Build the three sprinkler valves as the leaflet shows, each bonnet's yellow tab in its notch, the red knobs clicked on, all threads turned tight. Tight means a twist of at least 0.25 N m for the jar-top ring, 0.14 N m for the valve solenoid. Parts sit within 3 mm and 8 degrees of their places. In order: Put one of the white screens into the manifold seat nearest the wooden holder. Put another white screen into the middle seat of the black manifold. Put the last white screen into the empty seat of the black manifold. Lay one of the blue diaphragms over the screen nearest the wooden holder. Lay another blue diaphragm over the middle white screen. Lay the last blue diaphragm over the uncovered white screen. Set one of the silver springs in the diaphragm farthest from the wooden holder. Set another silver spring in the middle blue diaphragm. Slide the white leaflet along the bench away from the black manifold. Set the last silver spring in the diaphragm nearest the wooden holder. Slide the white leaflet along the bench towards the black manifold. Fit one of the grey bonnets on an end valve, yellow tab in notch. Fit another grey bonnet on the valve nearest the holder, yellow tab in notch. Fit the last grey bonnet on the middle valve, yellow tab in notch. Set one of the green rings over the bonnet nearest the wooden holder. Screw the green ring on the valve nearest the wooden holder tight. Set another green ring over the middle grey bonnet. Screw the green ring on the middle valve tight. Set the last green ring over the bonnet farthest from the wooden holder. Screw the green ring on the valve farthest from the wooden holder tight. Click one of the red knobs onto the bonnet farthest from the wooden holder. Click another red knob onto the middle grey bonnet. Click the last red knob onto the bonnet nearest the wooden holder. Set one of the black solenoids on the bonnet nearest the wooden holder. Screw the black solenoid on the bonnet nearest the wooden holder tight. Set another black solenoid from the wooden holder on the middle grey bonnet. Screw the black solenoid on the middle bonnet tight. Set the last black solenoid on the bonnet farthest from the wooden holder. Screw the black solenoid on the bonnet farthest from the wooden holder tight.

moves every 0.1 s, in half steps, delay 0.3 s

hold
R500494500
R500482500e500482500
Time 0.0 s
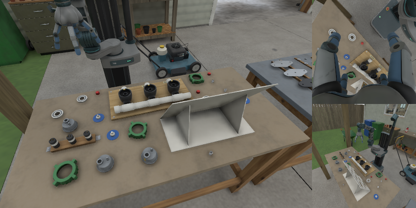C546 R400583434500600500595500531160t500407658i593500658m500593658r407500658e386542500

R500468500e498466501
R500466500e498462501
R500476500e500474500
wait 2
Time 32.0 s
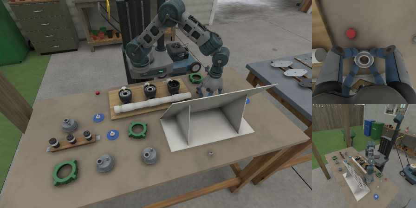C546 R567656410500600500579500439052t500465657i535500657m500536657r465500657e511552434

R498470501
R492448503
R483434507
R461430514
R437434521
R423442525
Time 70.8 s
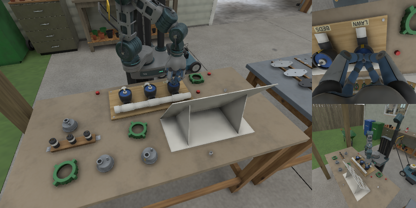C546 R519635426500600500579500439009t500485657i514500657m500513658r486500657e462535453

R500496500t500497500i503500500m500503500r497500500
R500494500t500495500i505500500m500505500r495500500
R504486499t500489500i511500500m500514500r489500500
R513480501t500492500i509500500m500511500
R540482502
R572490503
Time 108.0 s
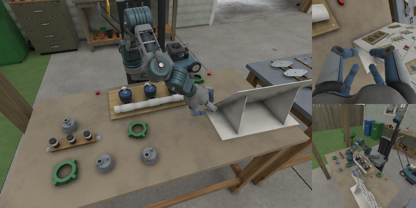C546 R553635375562576519553477418050t500466657i535500658m500535658r465500657e477553410

hold
hold
R514500503
R529500504
R541500507
R542500508
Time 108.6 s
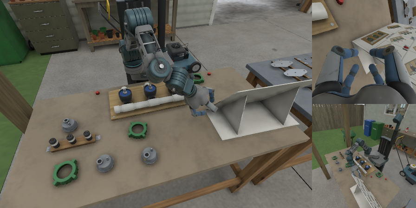C546 R553635375563575519553476418050t500466657i535500658m500535658r465500657e477553409

R534500508
R528500506
R518500502
R511500502
R506500501
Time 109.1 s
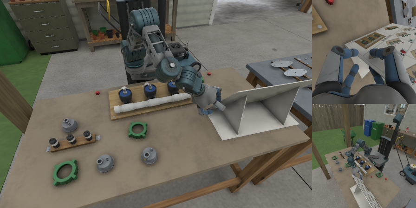C546 R563635377563575519553477418050t500466657i535500658m500535658r465500657e483554409

hold
hold
hold
Rt500505500i494500499m500494499r504500500
hold
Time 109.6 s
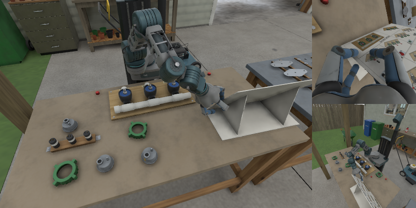C546 R566635377563575519553476418050t500466657i535500658m500535658r465500657e485554409

Rt500505500i495500500m500494500r504500500
Rt500505500i496500500m500495500r504500500
Rt500505500i496500500m500496500r504500500
Rt500505500i495500500m500495500r504500500
Rt500505500i496500500m500495500r504500500
Rt500505500i496500500m500495500r504500500
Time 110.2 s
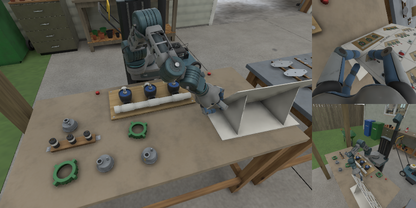C546 R565635377563575519553476418035t500473657i528500657m500527657r470500657e485554409

Rt500505500i495500500m500495500r504500500
Rt500505500m500495500r504500500
Rt500499500i495500500m500495500r504500500
Rt500498500i495500500m500495500r504500500
Ri495500500m500495500r504500500
